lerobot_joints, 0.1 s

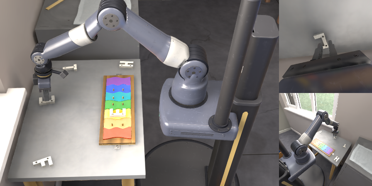R joints -3 59 59 2 56 -15, 665 39 900, 11 3 -99, -29 96 0, 23. Torso joints 537. Base. Camera 174 1019 1921, 7 -71 -70, -100 -9 0
{"j1.pos": -3.1, "j2.pos": 59.1, "j3.pos": 58.6, "j4.pos": 1.8, "j5.pos": 56.0, "j6.pos": -15.0, "grip.pos": 21, "t1.pos": 537.4, "forward.pos": 0.0, "left.pos": 0.0, "turn_left.pos": 0.0}

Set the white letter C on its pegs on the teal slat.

{"j1.pos": -2.9, "j2.pos": 60.2, "j3.pos": 57.6, "j4.pos": 1.8, "j5.pos": 55.6, "j6.pos": -15.0, "grip.pos": 21, "t1.pos": 537.4, "forward.pos": 0.1, "left.pos": -0.1, "turn_left.pos": 0.0}
